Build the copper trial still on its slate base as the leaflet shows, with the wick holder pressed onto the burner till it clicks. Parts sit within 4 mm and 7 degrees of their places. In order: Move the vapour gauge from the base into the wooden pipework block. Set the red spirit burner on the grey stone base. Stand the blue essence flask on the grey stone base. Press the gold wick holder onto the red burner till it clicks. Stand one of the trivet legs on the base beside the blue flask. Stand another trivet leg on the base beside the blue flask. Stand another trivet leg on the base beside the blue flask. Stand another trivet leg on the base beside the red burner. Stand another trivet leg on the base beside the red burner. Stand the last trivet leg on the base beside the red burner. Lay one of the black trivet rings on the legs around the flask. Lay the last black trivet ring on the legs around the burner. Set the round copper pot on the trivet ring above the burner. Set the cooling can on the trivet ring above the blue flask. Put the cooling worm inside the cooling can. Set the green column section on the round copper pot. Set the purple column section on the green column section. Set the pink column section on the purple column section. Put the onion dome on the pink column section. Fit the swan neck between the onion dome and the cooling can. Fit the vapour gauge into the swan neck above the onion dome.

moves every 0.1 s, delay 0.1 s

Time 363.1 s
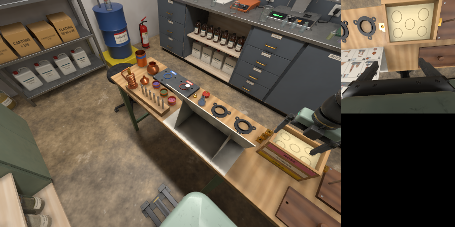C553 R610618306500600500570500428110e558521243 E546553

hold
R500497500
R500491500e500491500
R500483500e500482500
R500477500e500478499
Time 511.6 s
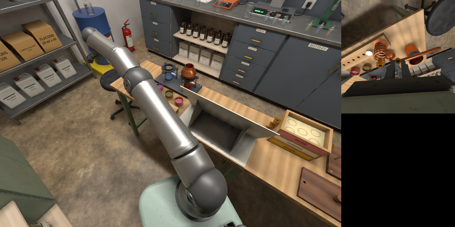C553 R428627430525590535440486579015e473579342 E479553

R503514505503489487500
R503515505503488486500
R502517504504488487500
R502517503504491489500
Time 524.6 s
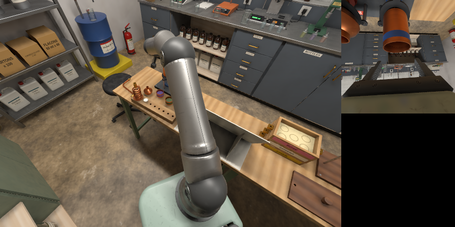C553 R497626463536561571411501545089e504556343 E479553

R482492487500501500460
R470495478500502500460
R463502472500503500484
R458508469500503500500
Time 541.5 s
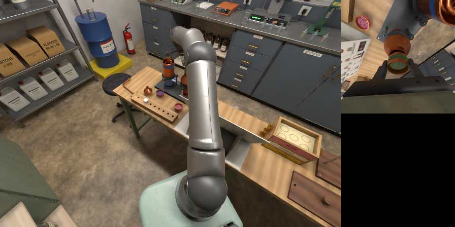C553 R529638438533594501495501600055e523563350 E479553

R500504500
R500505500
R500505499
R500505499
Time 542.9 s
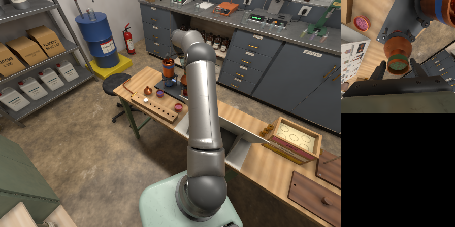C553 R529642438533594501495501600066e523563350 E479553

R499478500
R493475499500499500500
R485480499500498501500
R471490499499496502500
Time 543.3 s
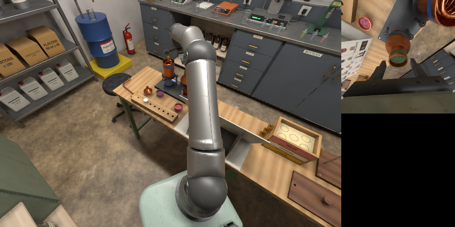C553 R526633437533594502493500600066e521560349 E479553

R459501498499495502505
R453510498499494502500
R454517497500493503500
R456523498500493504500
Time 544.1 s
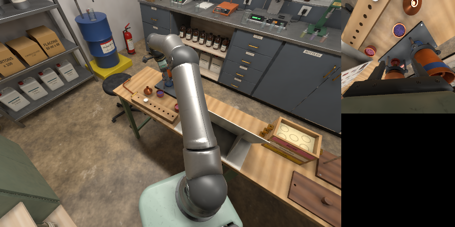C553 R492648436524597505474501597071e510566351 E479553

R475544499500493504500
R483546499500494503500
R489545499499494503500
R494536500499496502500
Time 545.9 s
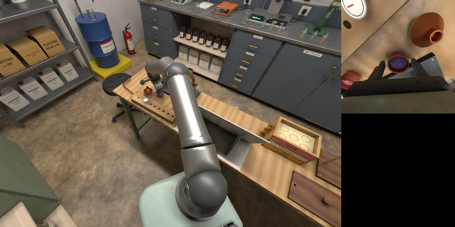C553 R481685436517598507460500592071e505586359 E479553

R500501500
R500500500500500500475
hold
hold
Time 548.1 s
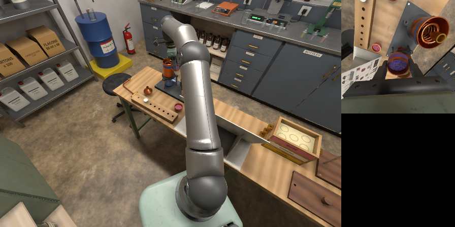C553 R511628437518598498516499599055e518562350 E479553

R546497502500510500500
R534508502500507500500
R519513501500504499500
R507510501
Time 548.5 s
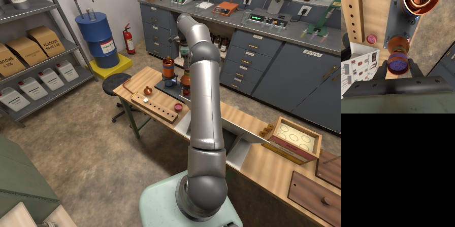C553 R528629437517598495528500596055e526563350 E479553

R502503500500500500500
hold
hold
R499500500
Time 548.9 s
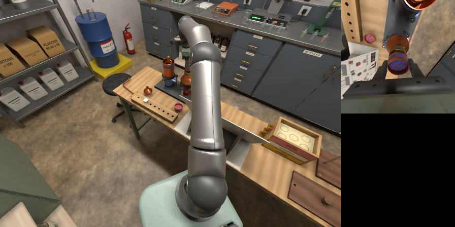C553 R529630437518598495529499596055e527563351 E479553

R499502500
R499505500
R500506500
R500505500
R500504500
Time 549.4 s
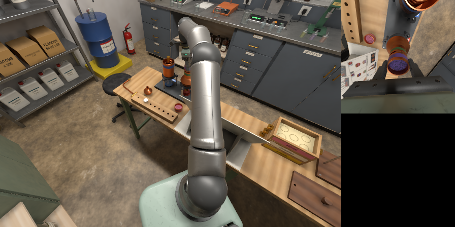C553 R529632437518598495529500596055e526564351 E479553

R500505500
R500505500
R500505500
hold
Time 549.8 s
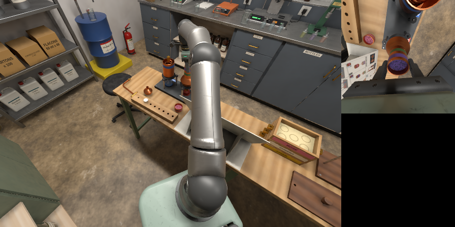C553 R529634437518598495529500596055e527564351 E479553

hold
R500500500
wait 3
R500500500500500500511
hold
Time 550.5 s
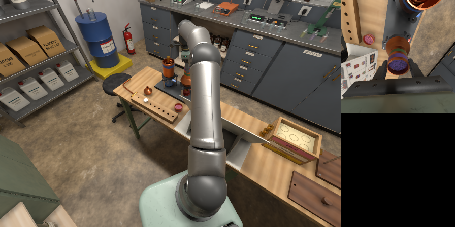C553 R529635437518598495529500596055e527564351 E479553

hold
hold
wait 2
R500489500
R500478499
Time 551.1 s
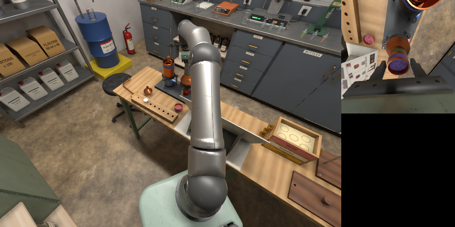C553 R529634437518598495529500596066e527564351 E479553

R497473492500501501500
R493476483
R487486470500502500500
R482499459500503500505
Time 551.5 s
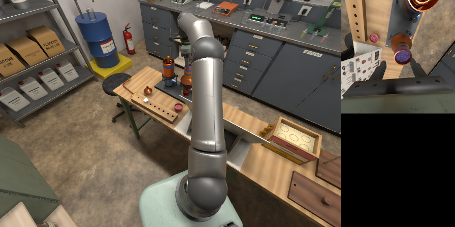C553 R527624432517598495530499595066e526558347 E479553

R482512457499503500500
R483523460499503500500
R485534466500504500500
R488540470500504500500
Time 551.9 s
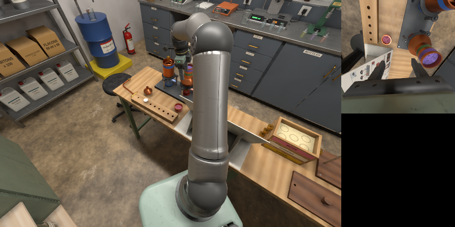C553 R519631414517598494534500594071e524544335 E479553

R491544476499504500500
R492547482500504501500
R494549486500504501500
R496550489500503500500
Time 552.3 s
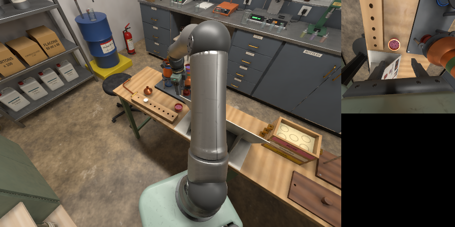C553 R515651404516599493540500591071e522543334 E479553

R497550493500503500500
R498547495500503500500
R499537498500502500500
R499526499500501500500
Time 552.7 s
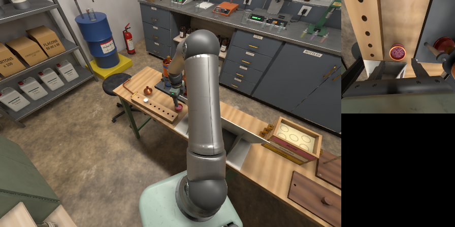C553 R514672401516598492545500589071e520551341 E479553

R500514500
hold
hold
hold
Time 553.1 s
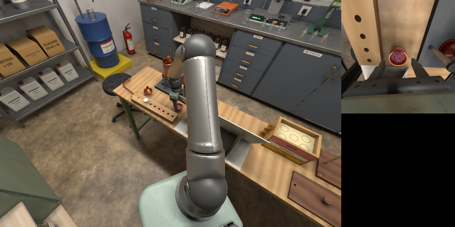C553 R514677401516598492545500589071e519555344 E479553

R500508501
R499516501
R499518501
R500515500
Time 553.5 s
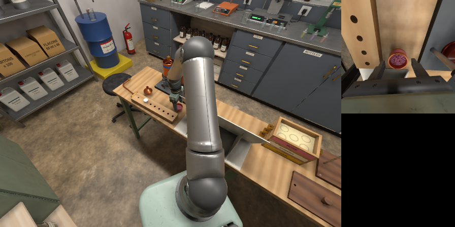C553 R513682401516598492545500589071e519557346 E479553

R500512500
R500510500
hold
hold
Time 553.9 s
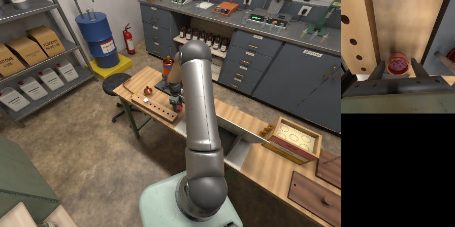C553 R513687402516598492545500589071e518560348 E479553

R500500500500500501475
hold
hold
hold
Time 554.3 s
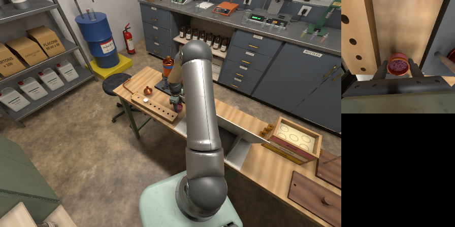C553 R513687402515599492545500589055e519560349 E479553

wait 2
R503488501
R508474502
R515461504500499500500
R520455507500498500500
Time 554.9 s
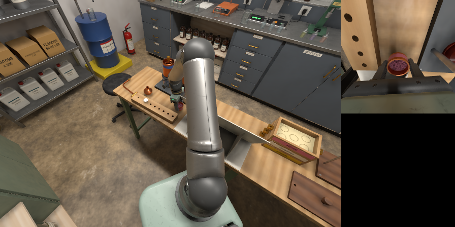C553 R515681402515599492545500589055e520557346 E479553

R522452509500497500500
R521452511500497500500
R519453512500497500500
R518453514500497500500
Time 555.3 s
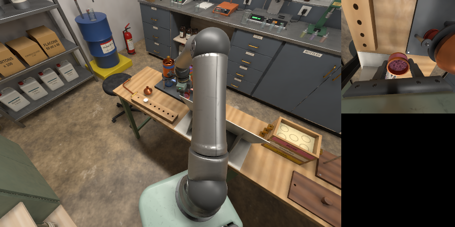C553 R524661406515599493541500591055e526548339 E479553

R516452516500497500500
R513451518500497500500
R511452520500497500500
R509453523500497500500
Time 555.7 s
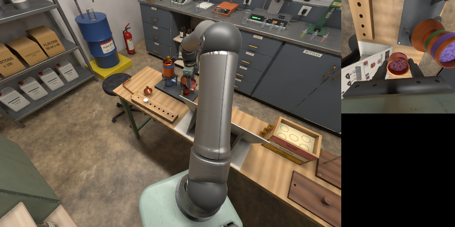C553 R531639413515599494537500593055e530544334 E479553

R505454526500497499500
R501457528500497499500
R496464532500497500500
R492474535
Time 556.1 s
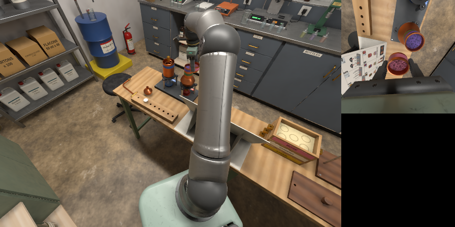C553 R534619424516599494533500594055e530547338 E479553

R489497530500498500500
R489518522
R493526512500499500500
R497525505
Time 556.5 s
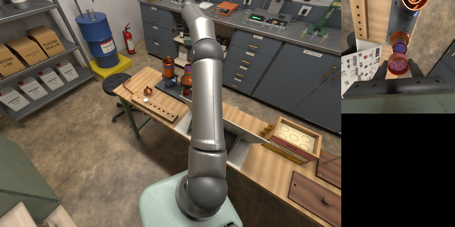C553 R530616436516599494530501595055e527561349 E479553

R499515501
hold
hold
hold
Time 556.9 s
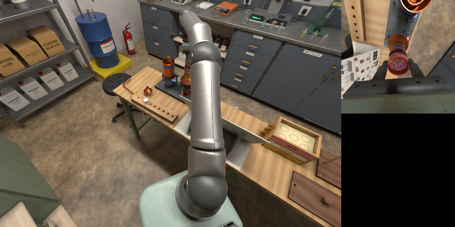C553 R529623438516599495530501596055e526563350 E479553

R500501500
R500503500
R499504500500500499500
R499505500
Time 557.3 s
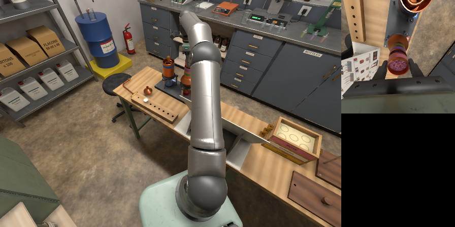C553 R529624438516599495530500596055e526563350 E479553

R500505500
R501505500
R500505500
R499505500
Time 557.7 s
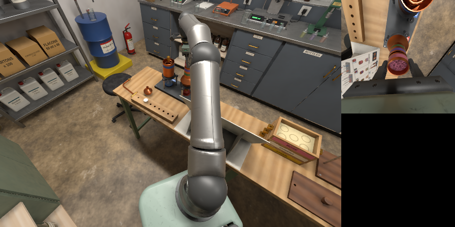C553 R529626438516598495530500596055e526564351 E479553

R500503500
hold
hold
R500501500500500500510
hold
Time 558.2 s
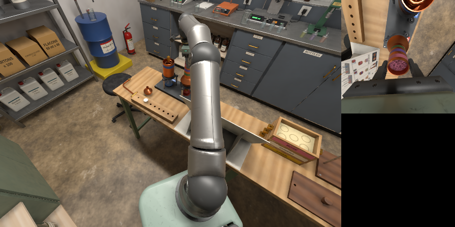C553 R529627438516599495530500596055e526564351 E479553

hold
hold
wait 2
R500487500
R498475500
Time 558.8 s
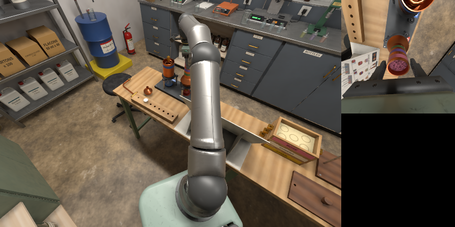C553 R529627438516599495530500596065e526564351 E479553

R491473501501501501500
R481481501502504502500
R467494502502507502500
R454507503502508503469
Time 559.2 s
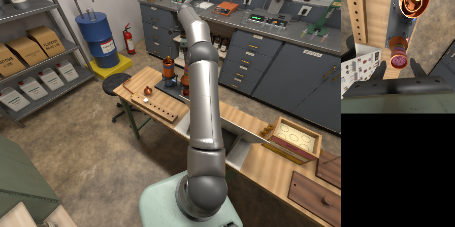C553 R524617438515599496532499595065e524563350 E479553

R449519504503510504500
R450523503504511505500
R451526503504512506500
R452529503504513506500
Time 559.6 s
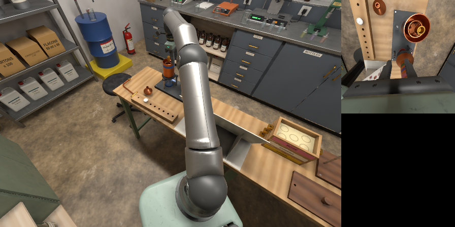C553 R503623439509600499546497589034e516566351 E479553

R454531503504513505500
R456531503504513505500
R457535504504513506500
R459537504505513506500
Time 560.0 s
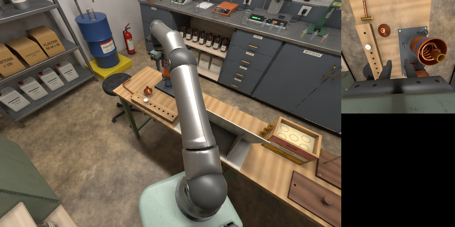C553 R483637441501600503563497578034e508570352 E479553

R461538503505512506500
R464540503504511505500
R470544503503511504500
R475545502503509504500
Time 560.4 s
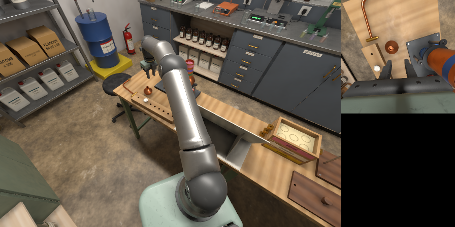C553 R466654442494599510577498564034e501576354 E479553

R484537501503506503500
R493527501502504502500
R497514501
R499505500500501501500
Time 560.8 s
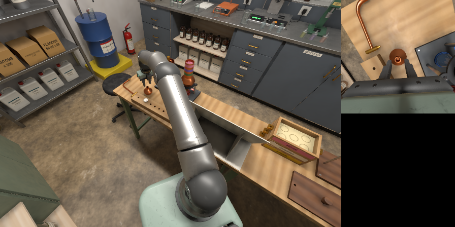C553 R458670443491599515583499556034e496584355 E479553

hold
R501499500
hold
hold
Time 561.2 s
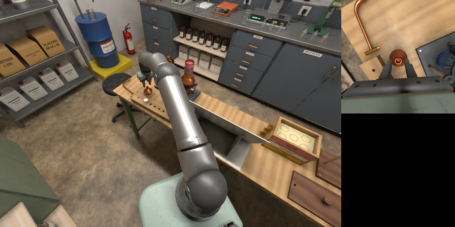C553 R458672443490598515584500555034e497584356 E479553

R500508500
R500515501
R500516501
R500512500
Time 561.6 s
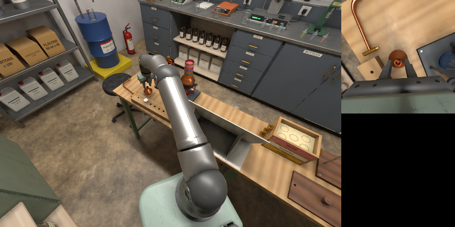C553 R458676443490598515584500555034e496586356 E479553

R500506500
hold
hold
R500500500500500500475
hold
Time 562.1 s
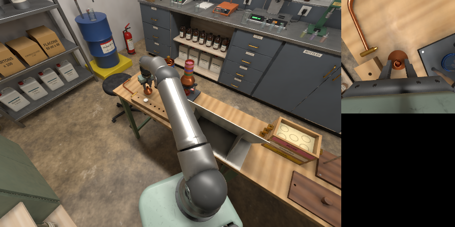C553 R458678443490598515584500555034e496588357 E479553

hold
hold
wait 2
R502488500
R506474499
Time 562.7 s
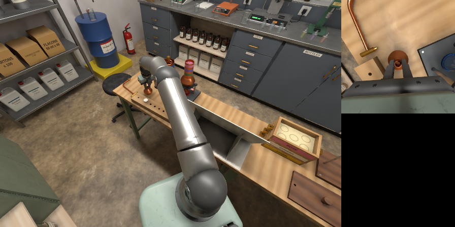C553 R458678443491598515584500555019e496588357 E479553

R514461499
R521456498e518468493
R526454498e521468493
R529455498
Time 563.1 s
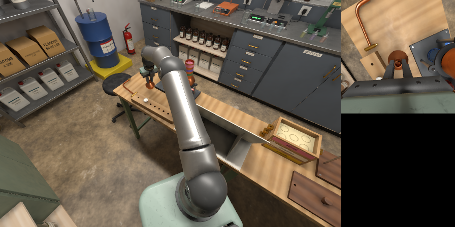C553 R465661443490598515584500555019e501577354 E479553

R530457498
R532458498
R533458498
R533459498
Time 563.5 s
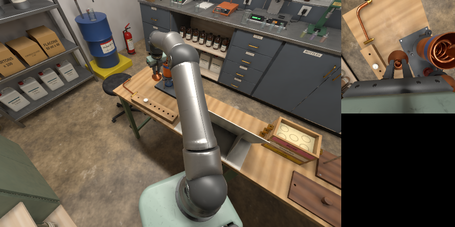C553 R479642442490598515584500555019e510564350 E479553

R533460497
R534460497
R536461498
R536462498
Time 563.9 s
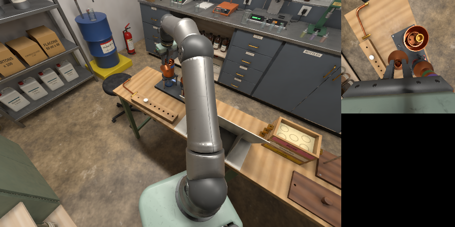C553 R494624440490598515584500555019e518555345 E479553

R537463498
R539464497
R541467497
R541472497
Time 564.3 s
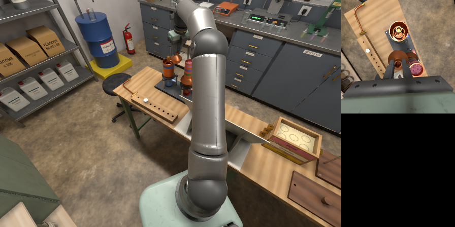C553 R511608439490598515584500555019e525550341 E479553

R539482497
R535495498
R523509499
R510518499
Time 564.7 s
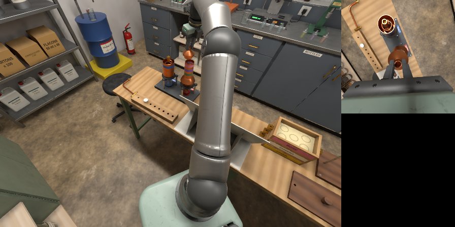C553 R527603438490598515584500555019e533549339 E479553

R502513500
hold
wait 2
R500501500
R500503499500500499500
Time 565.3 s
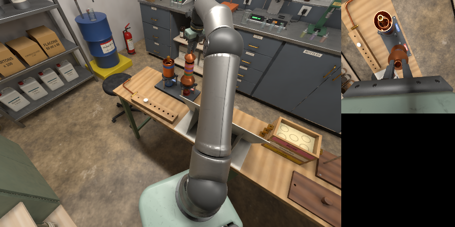C553 R528607438490598515584500555019e534549339 E479553

R500504499
R500504500
R501505500
R501505500
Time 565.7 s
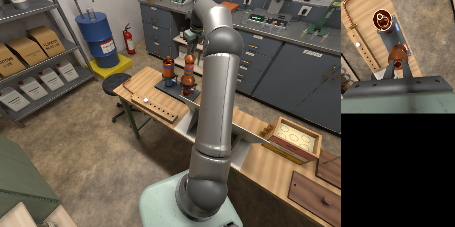C553 R528608438491599515584499555019e533548339 E479553

R500505500
R500505500
R500504500
hold
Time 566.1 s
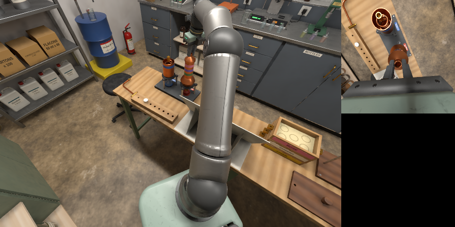C553 R528611438491599515584499555019e534549339 E479553

hold
R500501500500500500510
hold
hold
